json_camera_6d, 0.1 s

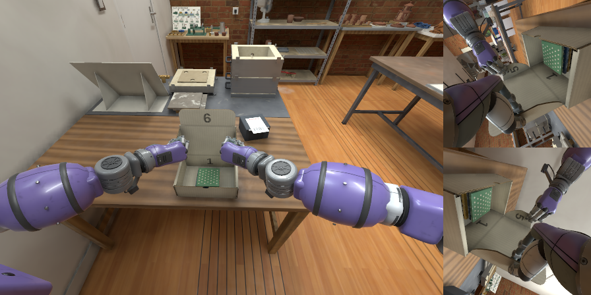R 37 -16 569, 3 -50 87, -100 -3 2, 0, tips 16 28 124, 22 42 123, 6 42 123, -10 43 56. L -137 -19 572, 3 -50 87, -100 -2 2, 0, tips 15 -28 124, 22 -42 122, 5 -43 123, -10 -43 56. Base. Head 14 45. Camera 1308, 0 -71 -71
{"right": {"position": [0.037, -0.016, 0.569], "rotation": [-0.012, 0.866, 0.500, -0.999, -0.027, 0.022], "gripper": 0.000, "thumb": [0.016, 0.028, 0.124], "index": [0.022, 0.042, 0.123], "middle": [0.006, 0.042, 0.123], "ring": [-0.010, 0.043, 0.056]}, "left": {"position": [-0.137, -0.019, 0.572], "rotation": [-0.008, 0.867, 0.498, -0.999, -0.022, 0.023], "gripper": 0.000, "thumb": [0.015, -0.028, 0.124], "index": [0.022, -0.042, 0.122], "middle": [0.005, -0.043, 0.123], "ring": [-0.010, -0.043, 0.056]}, "base": [0.000, 0.000, 0.000], "head": [0.236, 0.784]}

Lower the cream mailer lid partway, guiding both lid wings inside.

{"right": {"position": [0.032, -0.002, 0.564], "rotation": [-0.013, 0.866, 0.499, -0.999, -0.027, 0.021], "gripper": 0.000, "thumb": [0.018, 0.037, 0.122], "index": [0.022, 0.041, 0.123], "middle": [0.005, 0.039, 0.120], "ring": [-0.010, 0.043, 0.056]}, "left": {"position": [-0.134, -0.005, 0.568], "rotation": [-0.008, 0.867, 0.498, -0.999, -0.023, 0.023], "gripper": 0.000, "thumb": [0.016, -0.039, 0.121], "index": [0.022, -0.043, 0.122], "middle": [0.005, -0.040, 0.121], "ring": [-0.010, -0.043, 0.056]}, "base": [0.000, 0.000, 0.000], "head": [0.235, 0.784]}
